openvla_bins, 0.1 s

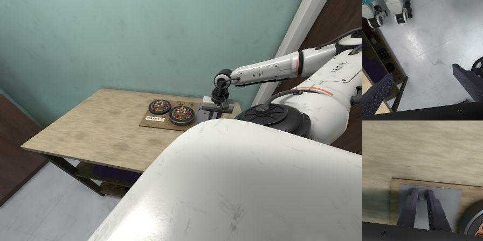R 161 34 628, 0 73 68, -98 -13 15, 20. L -453 147 -114, 0 73 68, -49 60 -64, 128. Base. Head -61 43. Camera 485, 0 -73 -68

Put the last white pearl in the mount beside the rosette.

128 129 128 128 128 128 40 128 128 128 128 128 128 255 128 128 128 128 128
